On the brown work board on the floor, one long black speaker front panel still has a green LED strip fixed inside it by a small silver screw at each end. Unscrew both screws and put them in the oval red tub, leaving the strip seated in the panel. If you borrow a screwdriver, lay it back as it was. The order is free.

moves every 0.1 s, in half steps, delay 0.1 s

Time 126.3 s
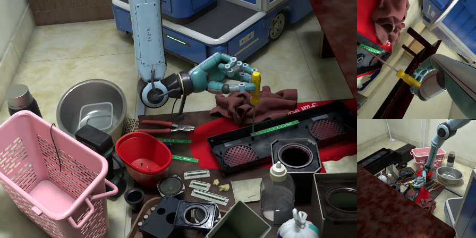C541 R530694507594498465535503594016t518540647i528574650m508574649r488551566l474549561e469588540

R499500498
hold
hold
Rt506529489
R500500500500500500500
hold
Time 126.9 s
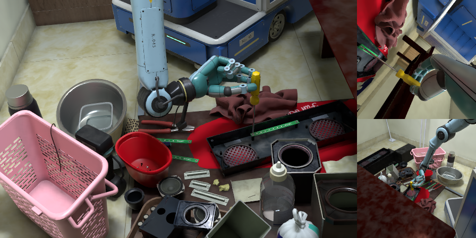C541 R530694507597499477523503597016t518540647i528574650m508574649r488551566l474549561e471593540

hold
hold
R501500502500502500500
R502500504500514500500
R501500508500530500500
R502500510500542500500
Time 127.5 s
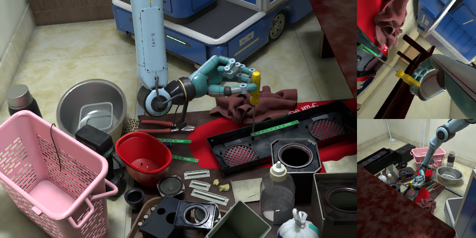C541 R530694507597499474526503597016t518539647i528574650m508574649r488551566l474549561e471592540

R502500510500546500500
R502500510501548502500
R504500509501548502500
R504500509500548500500
R504500509500548500500
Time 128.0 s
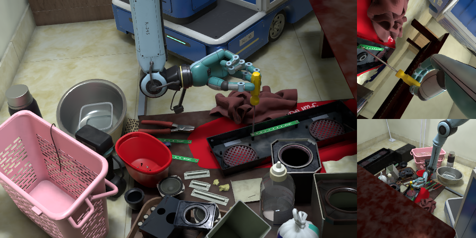C541 R530694507583499444556503583017t518539647i528573649m508573649r488551566l474549561e469584541

R506500508500548500500
R506500508500548500500
R508500508500548500500
R507498506498550501500
R507500506498550501500
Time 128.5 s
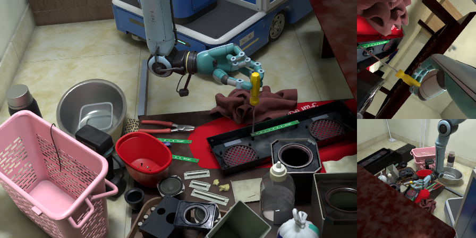C541 R530694507558499418582503558017t518539648i528573649m508573649r488551566l474549561e473580543

R507500506498550501500
R509500505500548500500
R509500505499548498500
R510498504499550498500
R510500504498550501500
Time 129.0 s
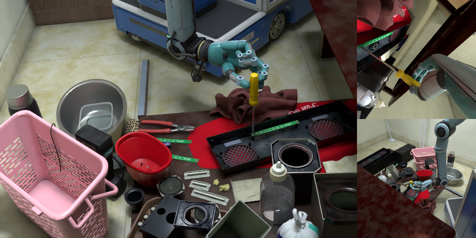C541 R530694507525500403597503525017t519539648i528573649m508573649r488551566l474549561e488580547

R510500502498550501500
R510500502498550501500
R510498502498550501500
R512498502498550501500
R512500502497550499500
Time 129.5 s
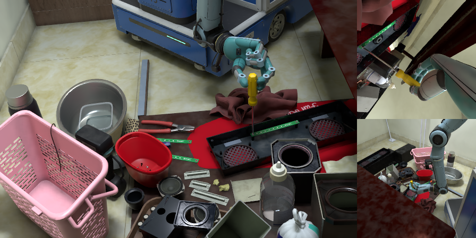C541 R531694507489500401599504489017t519538648i528573649m508573649r488551566l474549561e512581553

R513500499499550498500
R513498499499552498500
R513498499500552500500t504531488m499488495
R514500496500552500500
R514500496500550500500
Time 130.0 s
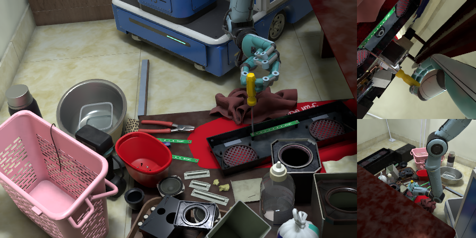C541 R531694508454499411588504454017t519538648i528573649m508573649r488551566l474549561e536581564

R514498496500550500500
R513498495499548498500
R509500496499536498500
hold
hold
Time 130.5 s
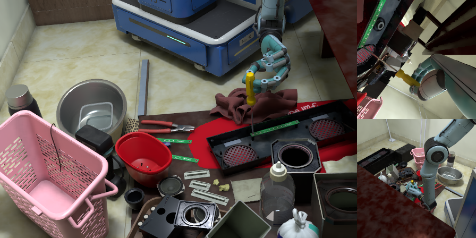C541 R531694508426499433567504426017t519539648i528573649m508573649r488551566l474549561e550580572

hold
hold
hold
R502504499
R500506500500496500500
R497506503500480500500
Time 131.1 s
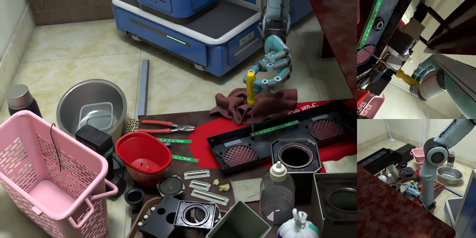C541 R532694508424499435565503424017t518539648i528573649m508573649r488551566l474549561e551581573

R492506506501460502500
R489506509501446502500
R489506509500440500500
R487506510502438499500
R486506508502436499500
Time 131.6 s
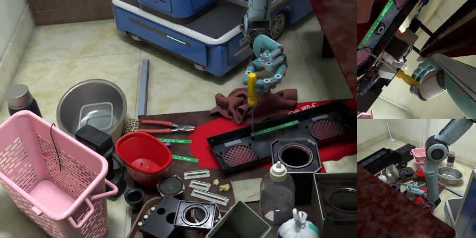C541 R532694507445498417583504444016t517539647i528573649m508573649r488551566l474549561e542581568

R486506508502436499500
R483506507500436500500
R485504506500436500500
R483504505500436500500
R484504504502436499500
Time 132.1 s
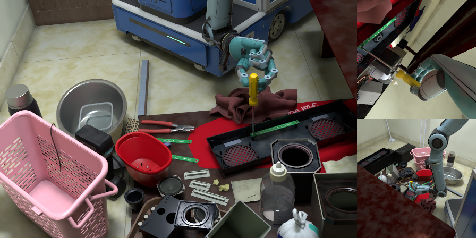C541 R531694507487498401599503487016t517539647i528574649m508573649r488551566l474549561e514582554

R486504502502436499500
R486504502503434501500
R485504500501434502500
R486504497501436502500
R487504495500436500500
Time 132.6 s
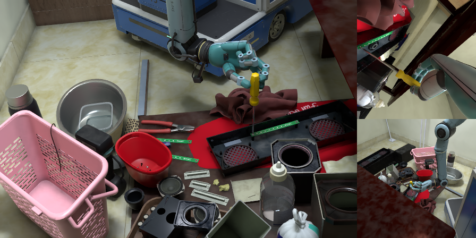C541 R531694508532499405595503532016t517539647i528574649m508574649r488551566l474549561e484581546

R486504493501436502500
R488504492501436502500
R488504492501436502500
R490504491503436501500
R492504490501436502500
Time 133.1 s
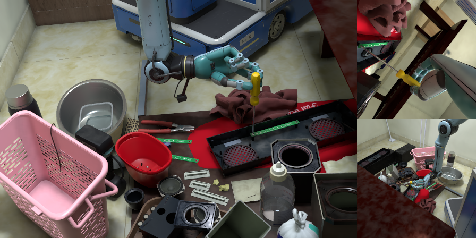C541 R530694507571498430570503571016t517539647i528574649m508574649r488551566l474549561e470583543

R494504490501436502500
R495504489501436502500
R495504489501440502500
R498502494501460502500
R499500498501482502500
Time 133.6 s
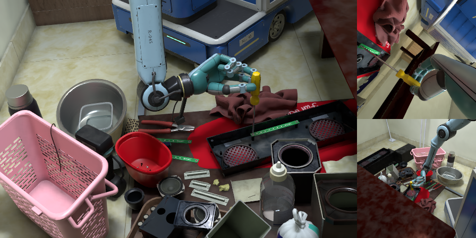C541 R530694507595498469531503595016t518539647i528574649m508574649r488551566l474549561e470591541

R501500502
Rt507530489m499486494
hold
hold
hold
R502500504500510500500
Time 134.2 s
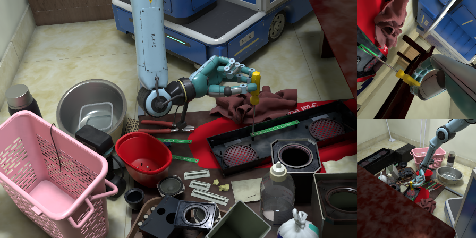C541 R530694507597499477523503597016t518539648i528574649m508574649r488551566l474549561e471593541

R502500506500526500500
R502500510500540500500
R502500510501546502500
R502500510501548502500
R502500510501548502500
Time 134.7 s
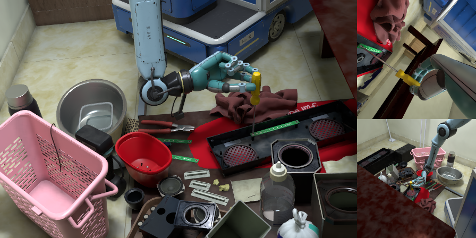C541 R530694507589499455545503589016t518539648i528574649m508573649r488551566l474549561e469587541

R505500511500548500500
R505500511500548500500
R506500508500548500500
R506500508500548500500
R506500508500550500500
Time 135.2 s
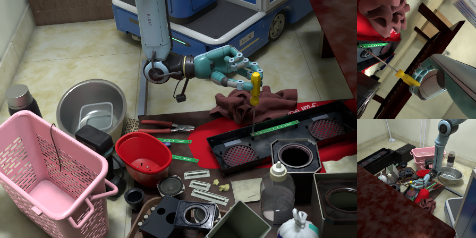C541 R530694507567499426574503567017t519539648i528573649m508573649r488551566l474549561e470581543

R508500508500550500500t505531488
R508500508500550500500
R508500508500548500500
R508500508500548500500
R509500505498550501500
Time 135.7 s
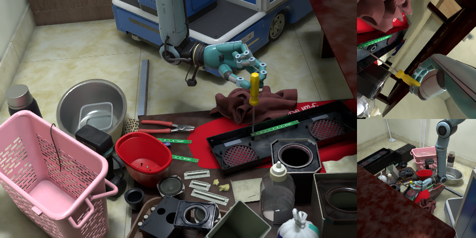C541 R530694508536500407593504536016t518539648i528573649m508573649r488551566l474549561e480580546

R509500505498550501500
R510500504497550499500
R510500504499550498500
R510498504500550500500
R510498502500550500500
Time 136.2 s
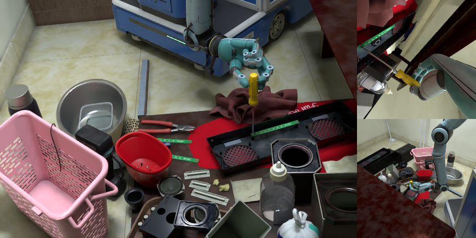C541 R531694507501500400600503501017t518539648i528573649m508573649r488551566l474549561e501581551

R510500502498550501500
R512500502498550501500
R511500500498550501500
R513500499500552500500
R513500499499552498500
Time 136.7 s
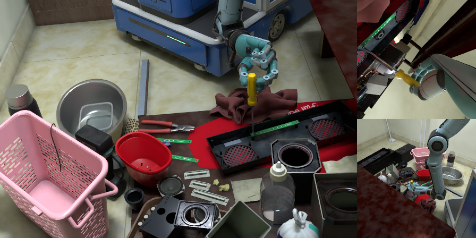C541 R531694507465499406594504465017t519539648i528573649m508573649r488551566l474549561e526581560

R513498499499552498500
R510500498500550500500
R513500495500550500500
R513500495500550500500
R512498497499538498500
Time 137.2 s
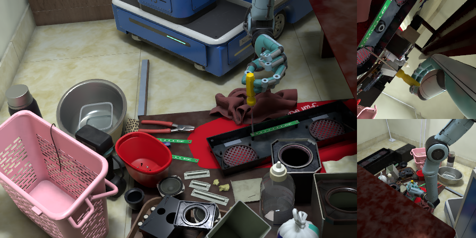C541 R531694507434499425575504434017t519539648i528573649m508573649r488551566l474549561e545580570

R507500501499522498500
hold
hold
hold
R502502499t504531487m499487494
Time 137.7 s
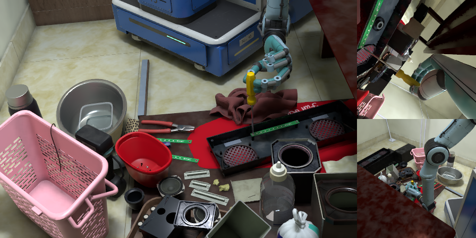C541 R532694508424499435565503424017t519539648i528573649m508573649r488551566l474549561e550581573

R500506500500498500500
R496506502500480500500
R493504503500460500500
R488504507501446502500
R489504509502440499500
R487504510502438499500
